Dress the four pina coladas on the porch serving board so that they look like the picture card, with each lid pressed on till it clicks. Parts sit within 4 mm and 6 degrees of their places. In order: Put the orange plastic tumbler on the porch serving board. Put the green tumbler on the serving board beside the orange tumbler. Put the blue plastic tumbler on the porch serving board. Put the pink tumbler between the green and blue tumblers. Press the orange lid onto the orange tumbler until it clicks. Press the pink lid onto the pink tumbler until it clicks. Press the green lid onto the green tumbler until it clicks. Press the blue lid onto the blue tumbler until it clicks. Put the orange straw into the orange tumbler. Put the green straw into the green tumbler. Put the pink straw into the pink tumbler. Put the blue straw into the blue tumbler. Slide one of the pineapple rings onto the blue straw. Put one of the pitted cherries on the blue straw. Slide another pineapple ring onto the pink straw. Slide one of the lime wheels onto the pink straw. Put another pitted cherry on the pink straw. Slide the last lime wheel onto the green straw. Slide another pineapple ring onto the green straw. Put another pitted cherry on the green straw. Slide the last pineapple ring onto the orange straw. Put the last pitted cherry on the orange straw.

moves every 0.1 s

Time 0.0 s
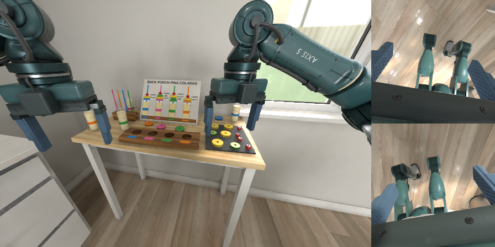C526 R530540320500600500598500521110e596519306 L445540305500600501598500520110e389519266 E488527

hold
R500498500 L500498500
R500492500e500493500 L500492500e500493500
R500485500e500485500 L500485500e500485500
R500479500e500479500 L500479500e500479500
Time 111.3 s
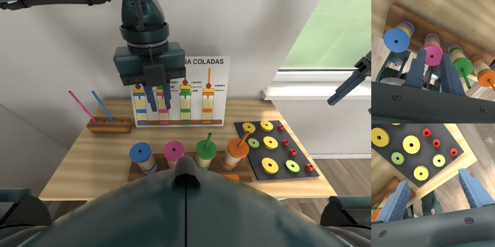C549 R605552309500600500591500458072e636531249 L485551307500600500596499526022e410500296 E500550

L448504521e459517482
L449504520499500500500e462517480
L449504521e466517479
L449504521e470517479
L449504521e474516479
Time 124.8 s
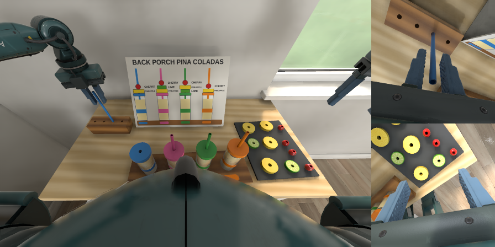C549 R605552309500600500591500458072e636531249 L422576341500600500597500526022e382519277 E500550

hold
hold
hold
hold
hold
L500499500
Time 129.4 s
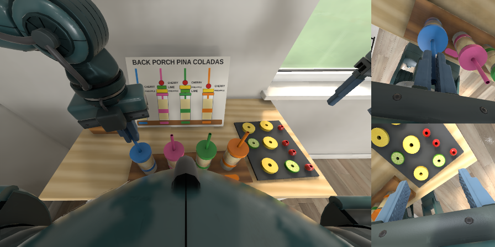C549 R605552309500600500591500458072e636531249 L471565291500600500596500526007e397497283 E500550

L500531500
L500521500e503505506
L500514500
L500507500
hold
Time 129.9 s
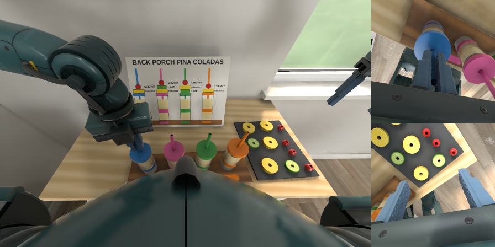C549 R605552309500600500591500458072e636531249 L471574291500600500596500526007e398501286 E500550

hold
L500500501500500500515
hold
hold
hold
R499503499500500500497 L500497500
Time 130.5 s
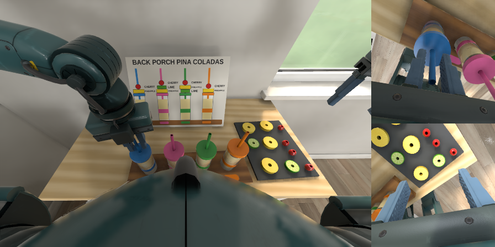C549 R605552309500600500591500458072e636531249 L471574292500600500596500526022e398501286 E500550

R497508498500499500507 L500491500
R494519495500498500514 L500480500
R490530493500497500500 L500468500
R487540491500496500492 L496459500500499500500e494487483
R484546489500495500500 L488455502500498500500e489489478
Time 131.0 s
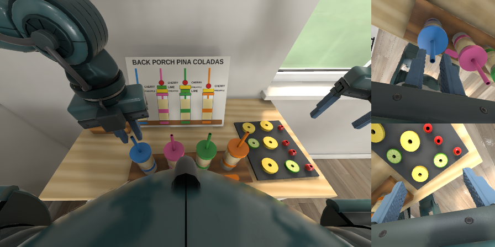C549 R600565306500600500593500462080e637533244 L470561292500600500596500527022e396497281 E500550

R482548488500495500500 L476460505500498500540
R480548488500496500500 L463471509500497500540
R478547488500496500500 L454483511500496501540
R476546487500495500500 L449492512499496501540e470525472
R474542487501496501500 L447498513499497501500e473526471
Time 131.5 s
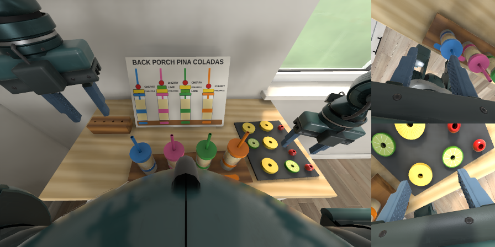C549 R589591299500600499596499470069e637536241 L451547296500600500595500532050e382504267 E500550

R473536489501497501500 L447503513500497501500
R477527491500497500500 L447506512500497501500
R484518494 L447508513500496501500
R491510497500499500500 L447508513500496501500
L448508512500497501500
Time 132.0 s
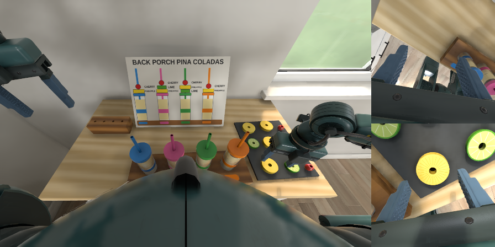C549 R579604295500600500597500475069e637538247 L422549303501600500592499538072e371520253 E500550

L450508512500497501500
L454508511500497501500
L463507509500497501500
L475504506
L486502504
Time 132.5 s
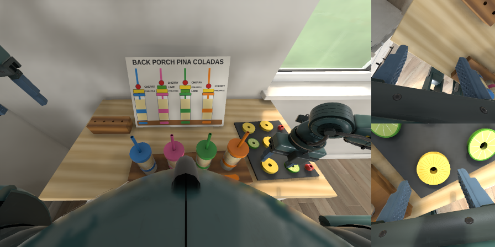C549 R579604295500600500597500475069e637538247 L401552308501600500591499542072e369528247 E500550

hold
hold
L500501500
hold
R500503500
R501508500
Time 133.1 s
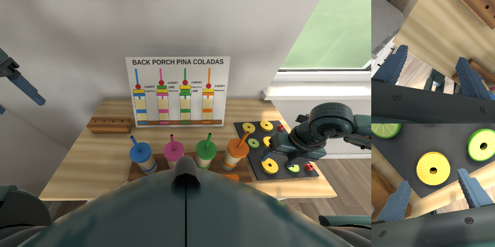C549 R579604295500600500597500475069e637538247 L400552308500600500591500542072e369528247 E500550

R501514500
R501520501
R501521501
R500516500
R500509500
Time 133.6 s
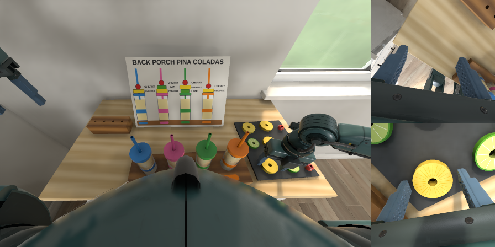C549 R579613295500600500597500475069e636539249 L400552308500600500591500542072e369528246 E500550

R500504500
hold
hold
R500500500500500500476
hold
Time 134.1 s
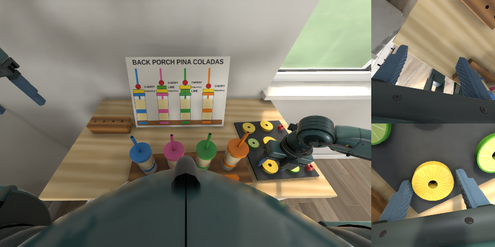C549 R579614295500600500597500475060e636539249 L400552308500600500591500542072e369528247 E500550

hold
hold
hold
hold
R500499500
R500493500
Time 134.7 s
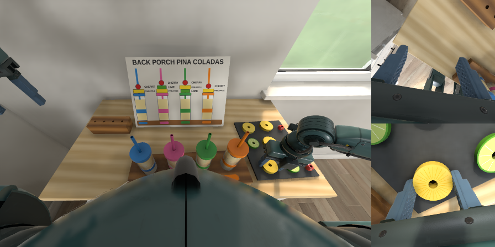C549 R579614295500600500597500475051e636539249 L400552308500600500591500542072e369528247 E500550

R500484500
R499470500500499500500
R498458500500498500500
R496449500500498500500
R493445499500498500500
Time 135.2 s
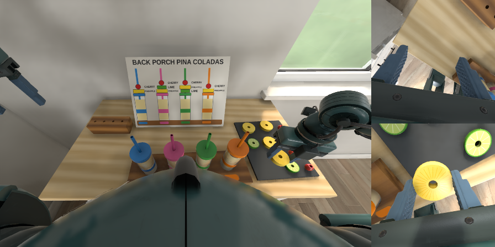C549 R578593295500600501597500477051e637537246 L400552308500600500591500542072e369528247 E500550

R489444499
R485445499499498500500
R479447499499497500500e494485529
R473450499e490480537
R466455499500498500500e484475543
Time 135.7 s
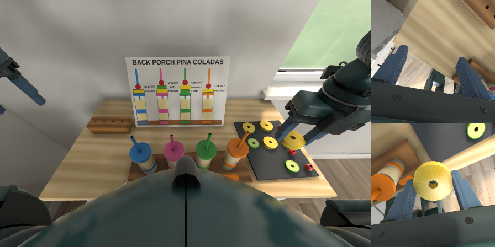C549 R568565294500600500598500480051e634530259 L400552308500600500591500542072e369528247 E500550

R459462498500497500500
R452471498500497500500
R447480497
R444489497500498501500e458473547
R443496497500497501500e454476543
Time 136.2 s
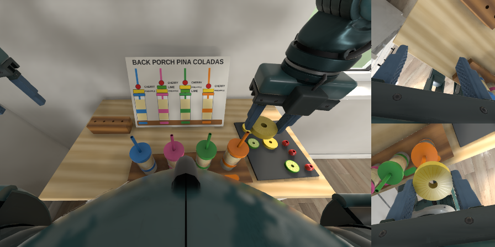C549 R541554292501600500599500485051e617515285 L400552308500600500591500542072e369528247 E500550

R442500498e449479540
R441502498500498501500e445483536
R442502497500498501500e443486530
R442502497500498501500e442487524
R442503498500498501500e442488518
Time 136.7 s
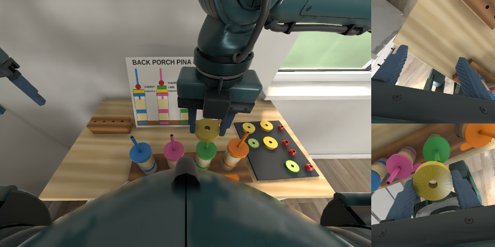C549 R510554290501600500599499489051e587506303 L400552308500600500591500542072e369528247 E500550

R442503498
R446502498501498501500
R451502498
R464502499500499501500
R478501500
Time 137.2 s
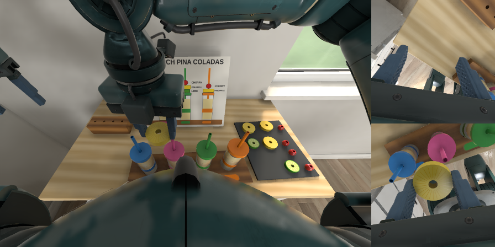C549 R486555288501600500600499491051e560503307 L400552308500600500591500542072e369528247 E500550

R490500501
hold
hold
hold
R494501501
R486501502
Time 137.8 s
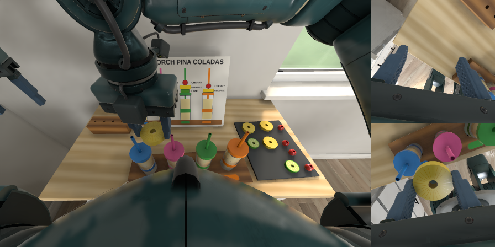C549 R483555289500600500600500491051e557503307 L400552308500600500591500542072e369528247 E500550

R476502503
R470503504
R473503503
R479504503
R488507502e489500498
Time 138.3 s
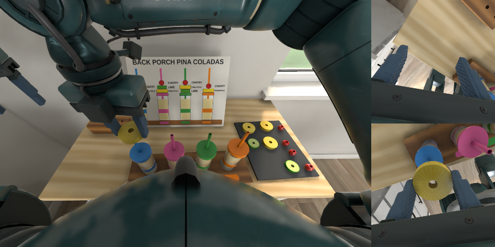C549 R470557290500600500600500491051e545504306 L400552308500600500591500542072e369528247 E500550

R495510501
R498513500
R500516500
R500523500
R500529500
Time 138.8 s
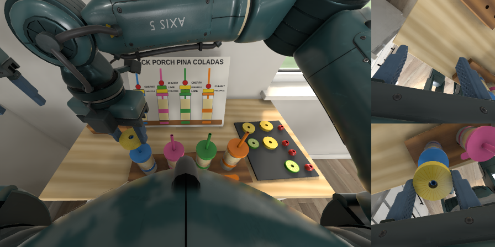C549 R469565290500600500600500491051e543507307 L400552308500600500591500542072e369528247 E500550

R500531499
R500528499
R500521500
R500513500
R500507500
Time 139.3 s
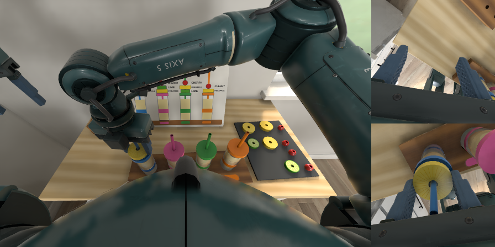C549 R469578290500600500600500491051e542513308 L400552308500600500591500542072e369528246 E500550

hold
hold
R500500500500500500518
hold
hold
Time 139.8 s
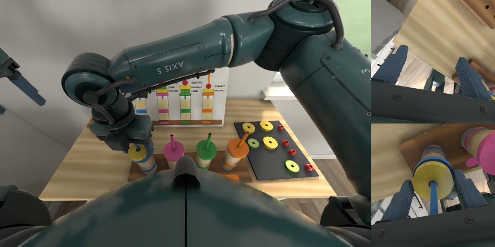C549 R469579290500600500600500492065e542514308 L400552308500600500591500542072e369528246 E500550

hold
R500498500
R500493500
R500485500
R500471500
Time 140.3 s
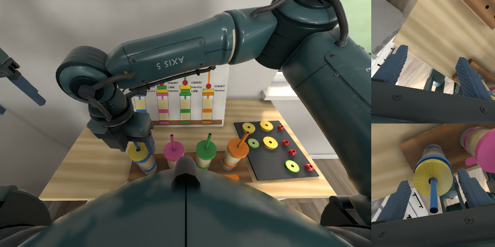C549 R469577290500600500600500492069e542512308 L400552308500600500591500542072e369528246 E500550

R502459501
R508454503500501500500
R517458507500501500469
R530472514500501500500
R542488519500502500500e543496502
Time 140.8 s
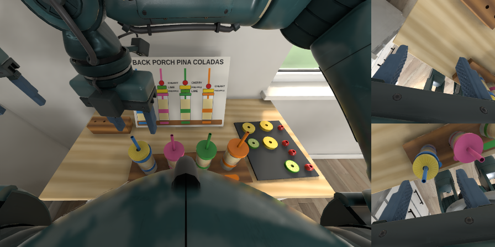C549 R476555293499600500600501490061e551504307 L400552308500600500591500542072e369528247 E500550

R548503522e549503503
R550513522500502499500
R550518521500502499500
R549520520500502499500
R550520518
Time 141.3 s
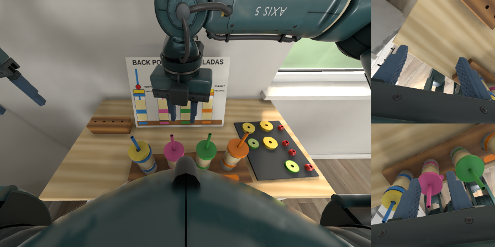C549 R502561305500600500599501487038e578510307 L400553308500600500591500542072e369528246 E500550

R551521515500502500500
R551521512e549516483
R552521511499502499500e547515479
R552520509e545517476
R552520506500502499500e543516472
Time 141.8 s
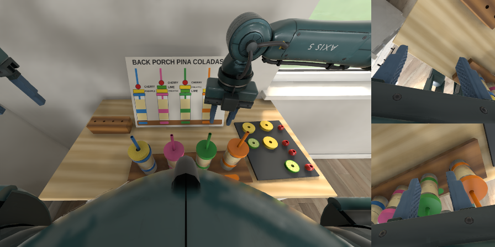C549 R527571312500600500599500484038e604519298 L400552308500600500591500542072e369528247 E500550

R552520504
R552521503500502500500
R552521502500502500500
R553521500500502499500
R553520498500502499500
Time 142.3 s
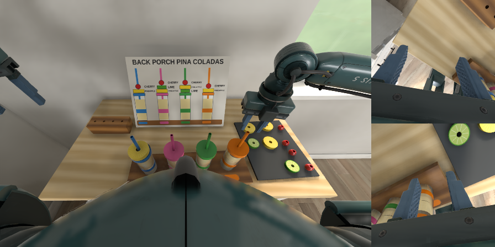C549 R558583314499600500598501480038e625529278 L400552308500600500591500542072e369528247 E500550

R553520497
R553520495500502500500
R552520494
R552520493500502500500
R552519492500502499500
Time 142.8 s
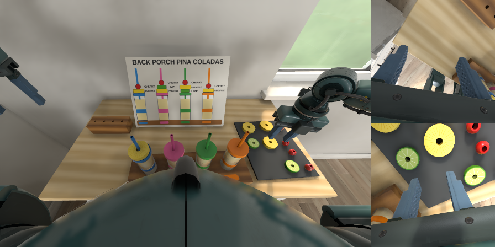C549 R587594312499600500597501477038e635535254 L400552308500600500591500542072e369528247 E500550

R549518492500502499500
R544517492
R532512494500501500500
R519507496
R508503499
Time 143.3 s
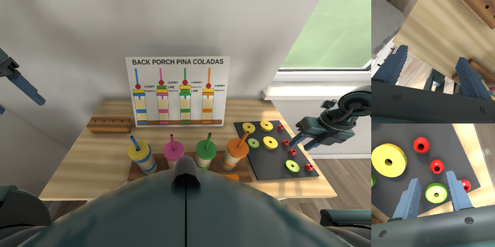C549 R606602308499600500597501475038e637537240 L400552308500600500591500542072e369528247 E500550

hold
R500500500
hold
R500501500
R501506500
R501512500
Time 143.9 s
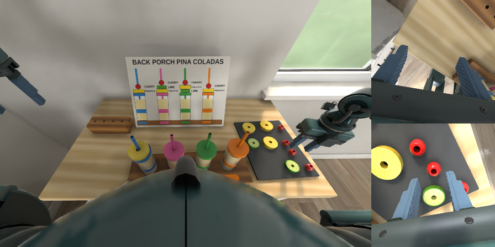C549 R607604308500600500597500475038e637537240 L400552308500600500591500542072e369528247 E500550

R501520501
R501525501
R501522500
R501514500
R500507500
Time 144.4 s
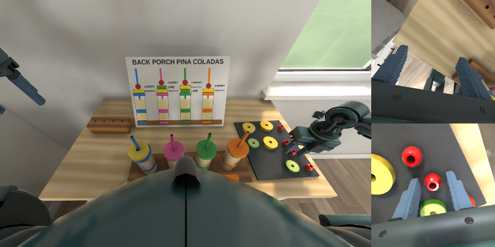C549 R608614308500600500597500475038e637537242 L400552308500600500591500542072e369528247 E500550

hold
hold
hold
R500500500500500500479
hold
hold
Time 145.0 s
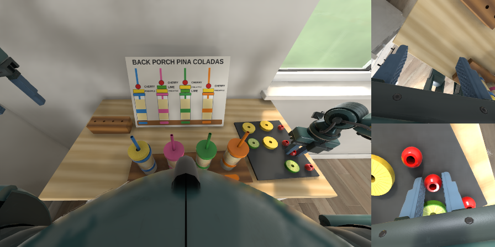C549 R608614308500600500597500475023e637537242 L400552308500600500591500542072e369528247 E500550

hold
hold
hold
R500496500
R500490500
R495481501
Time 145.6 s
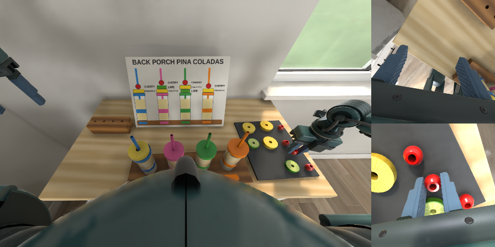C549 R608611309500600500597500475022e637537241 L400552308500600500591500542072e369528247 E500550

R486471503
R473468506500499500500
R461472509500498500500
R453477510500498500500e495493535 Le501500500
R450481510499498500500
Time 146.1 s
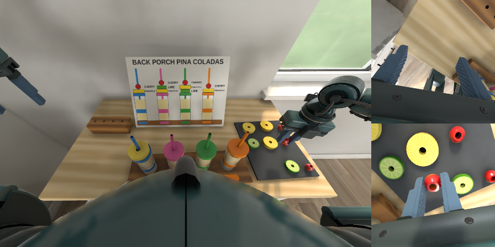C549 R589596312500600500597500477022e636536250 L400552308500600500591500542072e369528247 E500550

R449482510500498500500
R448483507500498500500
R448482505
R448483504500498500500
R448483503e476486542
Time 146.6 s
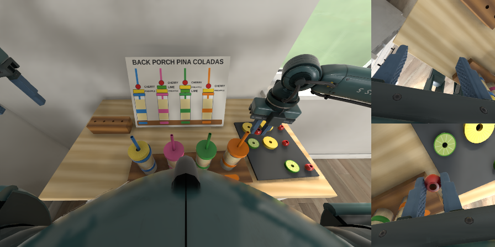C549 R561587315501600500598499481022e627531274 L400552308500600500591500542072e369528247 E500550

R448482501500498501500
R448482499500498501500
R448482497500498501500
R448482495500498500500
R448482494500498500500e459483531
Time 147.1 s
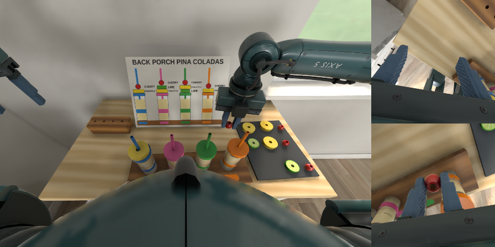C549 R533577313501600500599499484022e609523295 L400552308500600500591500542072e369528247 E500550

R448482492500498501500e456483527
R449483490500498501500e456484523
R450483489
R450482488500498500500
R450482486
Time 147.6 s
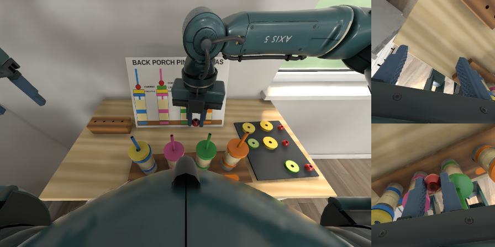C549 R506568307501600500599499487022e584515307 L400553308500600500591500542072e369528247 E500550

R450483485500498501500
R451483484500498501500
R451482482500498501500e451484499
R453484481
R457485482501498500500
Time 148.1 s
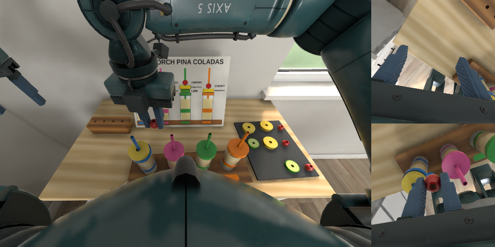C549 R480559297501600500600499490022e557507308 L400552308500600500591500542072e369528247 E500550

R466488486
R477492491500499501500
R488495495
R496498498
hold
hold
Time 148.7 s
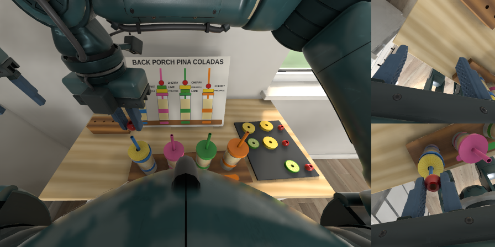C549 R471556293500600500600500492022e546505306 L400552308500600500591500542072e369528247 E500550

R497502496
R494504492
R494507492
R496510495
R498512498
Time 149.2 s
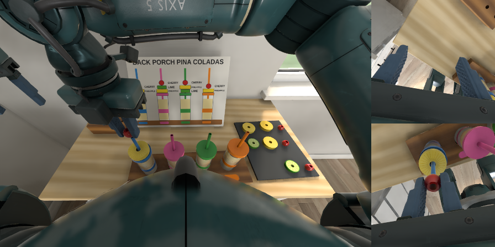C549 R469559290500600500600500492022e543506306 L400552308500600500591500542072e369528247 E500550

R499514500
R499518499
R499522498
R499525499
R500525500
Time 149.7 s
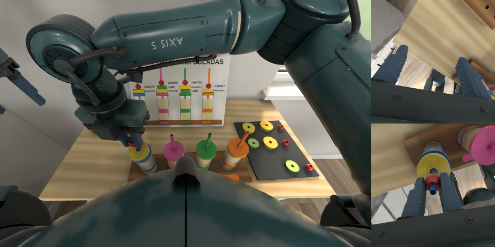C549 R469570290500600500600500492022e542510308 L400552308500600500591500542072e369528247 E500550

R500521501
R500514501
R500507500
hold
hold
R500501500500500500516
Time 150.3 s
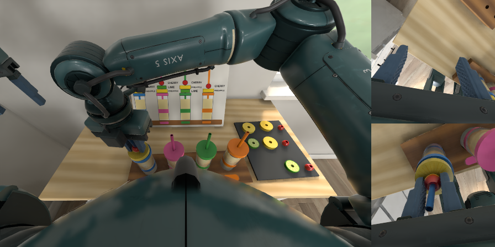C549 R468575290500600500600500492022e542514308 L400552308500600500591500542072e369528247 E500550

hold
hold
hold
R500498500
R500492500
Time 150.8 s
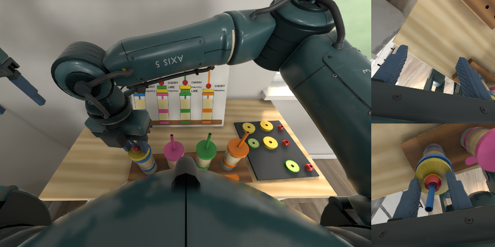C549 R468575290500600500600500492038e542514308 L400552308500600500591500542072e369528247 E500550

R500484500
R501471501500501500500
R505460502
R516461507500501500500
R529469513500502500531e530485499
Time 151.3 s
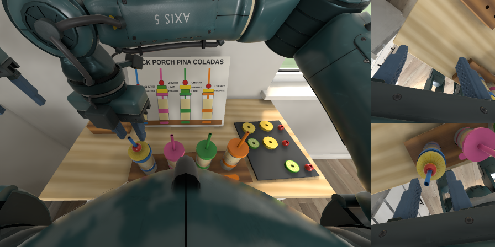C549 R472560292500600500600500491038e546507307 L400552308500600500591500542072e369528247 E500550

R541483519e542491501
R549495522500502499500e549501503
R552505523e552510503
R551511523500502500500e552514500
R551515523500502500500e551515496
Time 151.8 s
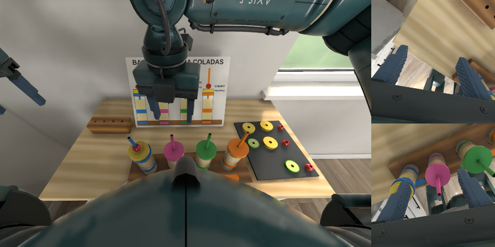C549 R496558303499600500599501487069e572508308 L400552308500600500591500542072e369528246 E500550

R550517523500502499500
R550517523499502499500
R550517523500502499500
R550517523500502499500
R550517522500502500500
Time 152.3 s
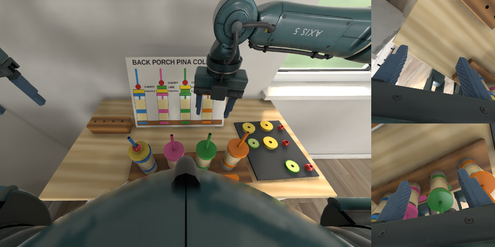C549 R523567316500600500599500484069e597518302 L400552308500600500591500542072e369528247 E500550

R550517522500502500500e537513478
R550517522500502499500
R549517523500502499500
R549519522500502500500
R548522522500502500500
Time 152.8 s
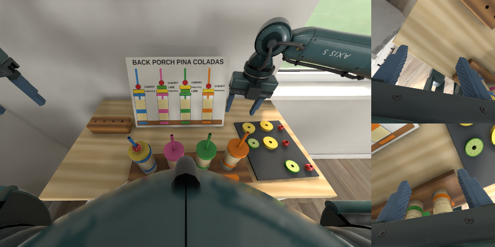C549 R550576328500600500598500480069e615526290 L400552308500600500591500542072e369528246 E500550

R547525521500502500500
R543530520500503499500
R538535518
R530541514501502500500e506512493
R521542509501502500500
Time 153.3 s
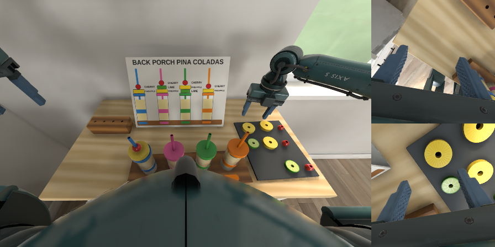C549 R571594339500600500597500476069e622534283 L400553308500600500591500542072e369528246 E500550

R511533505
R504522502500501500500
R501510501
R500503500
hold
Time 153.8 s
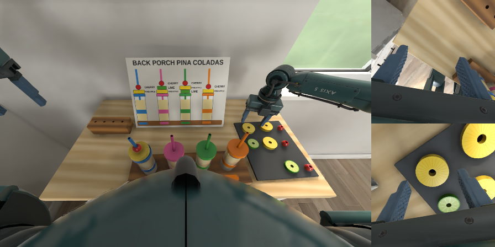C549 R575605340500600500597500475069e622538282 L400553308500600500591500542072e369528246 E500550

hold
R499504500
R499510499
R499518499
R499522500
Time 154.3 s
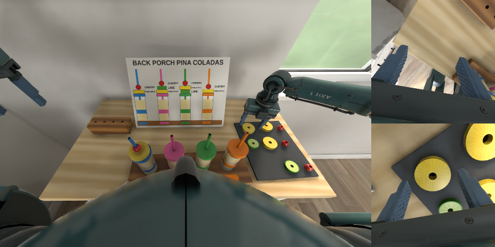C549 R574610340500600500597500475069e622539283 L400553308500600500591500542072e369528246 E500550

R499519500
R500513500
R500506500
R500502499
hold
